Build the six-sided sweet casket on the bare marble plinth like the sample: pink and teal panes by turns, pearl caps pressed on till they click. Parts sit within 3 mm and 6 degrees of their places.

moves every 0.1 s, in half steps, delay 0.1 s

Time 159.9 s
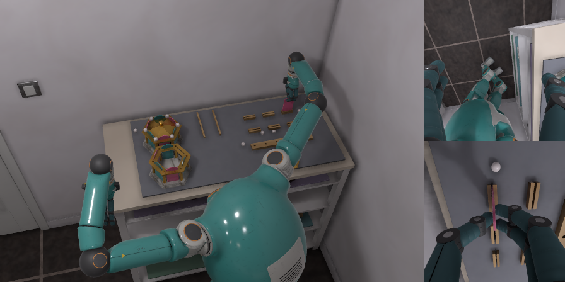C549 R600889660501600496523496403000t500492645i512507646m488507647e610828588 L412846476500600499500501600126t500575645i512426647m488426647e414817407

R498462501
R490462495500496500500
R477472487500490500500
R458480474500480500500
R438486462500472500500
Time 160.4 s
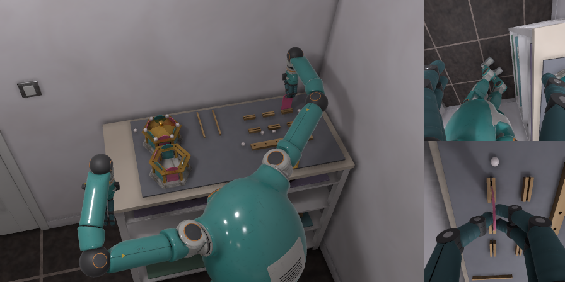C549 R596881658501600496529496404000t500492645i512507646m488507647e611826587 L412846476500600499500501600126t500575645i512426647m488426647e414817407

R427486453500468500500
R425486452498466501500
R424488450498464501500
R420488451498464501500
R422486450498464501500
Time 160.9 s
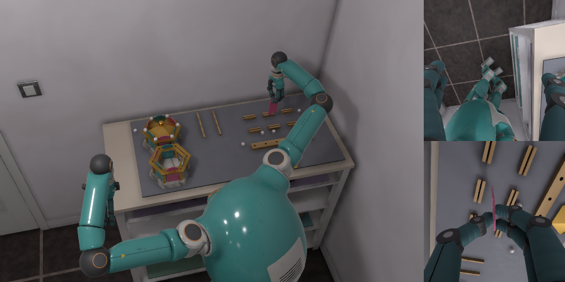C549 R577877645503600497557496418000t500492645i512507646m488507647e615824584 L412846476500600499500501600126t500575645i512426647m488426647e414817407

R422486450498464501500
R422488450498464501500
R423488452498464501500
R423486452498464501500
R422486450498466501500e470492517
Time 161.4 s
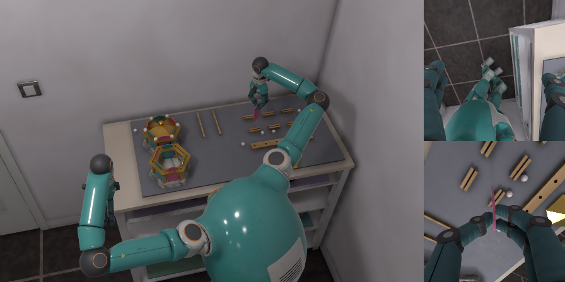C549 R555873631504600497582495443000t500492645i512507646m488507647e612824586 L412846476500600499500501600126t500575645i512426647m488426647e414817407

R422488450500466500500e466488518
R422486450500464500500
R424488450498464501500
R422488450498464501500
R423486452498464501500
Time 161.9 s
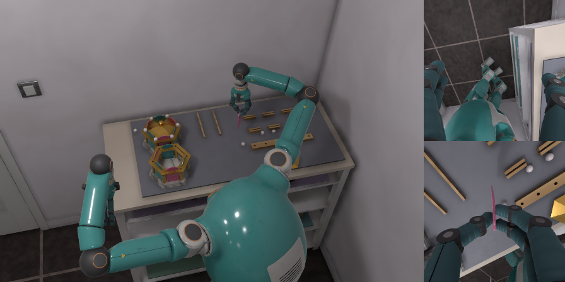C549 R534870618505600499596495473000t500492645i512507646m488506647e602822591 L412846476500600499500501600126t500575645i512426647m488426647e414817407

R423486452498464501500
R424486450498466501500
R424486450500466500500e437488515
R422488450500464500500e432486512
R423488452498464501500e427488510
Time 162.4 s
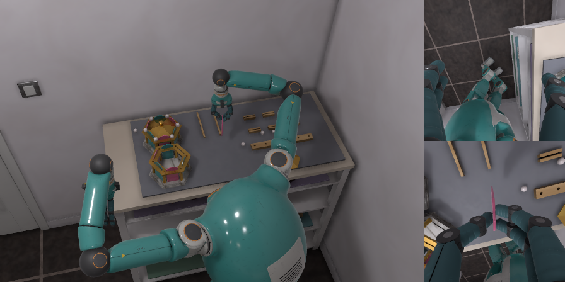C549 R513866604506600500600494506000t500492645i512507646m488506647e585820597 L413846476500600499500501600126t500575645i512426647m488426647e414817407

R423486452499466503500
R425488452501466502500
R424484450500464500500
R422486450500464500500
R423488452500464500500
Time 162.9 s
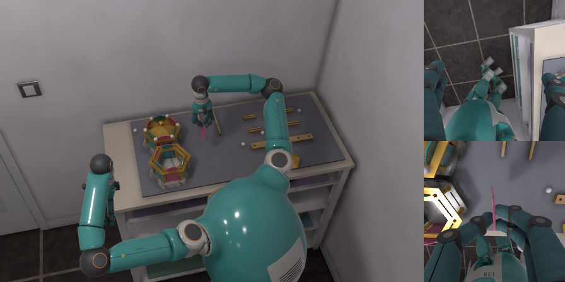C549 R492862590506600502592494540000t500492645i512507646m488506647e564817598 L413846476500600499500501600126t500575645i512426647m488426647e414817408

R425488452500466500500e423488484
R430488454499468503500
R438490460499470503500
R454500471501478502500
R471510482500488500500
